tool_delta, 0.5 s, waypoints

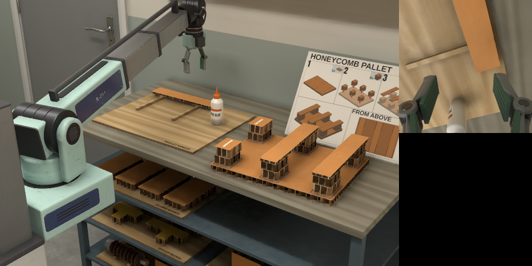R -31 671 2071, 0 100 0, 81 0 59, 62. Camera 843, -1 41 91, 100 2 0

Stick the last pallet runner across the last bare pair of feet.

R589507589500501469500
